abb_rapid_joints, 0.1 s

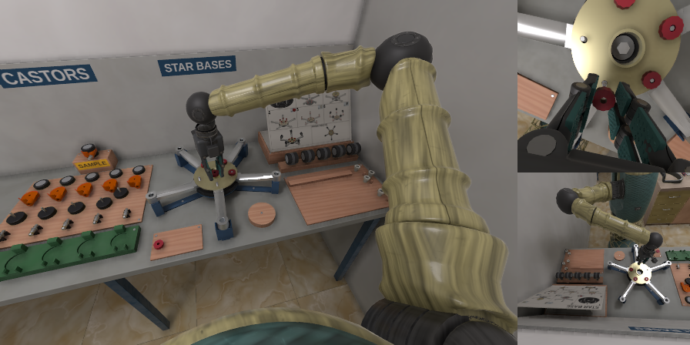R joints 118 38 62 110 -73 -74 -120, 695 -116 142, 0 0 -100, 6 -100 0, 26. Torso joints 576. Base. Head -24 42. Camera 127 -34 624, 68 -30 -66, -40 -91 0
MoveAbsJ [117.6,37.8,61.5,109.7,-72.5,-73.6,-119.6], vmax, fine, tool0;
g_MoveTo 25.8;
Set_torso [576.2];
Set_base [0.0,0.0,0.0];
Set_head [-23.9,41.5];

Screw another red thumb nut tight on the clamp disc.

MoveAbsJ [117.3,37.8,61.2,109.7,-72.8,-73.2,-119.5], vmax, fine, tool0;
g_MoveTo 17.0;
Set_head [-23.8,41.5];
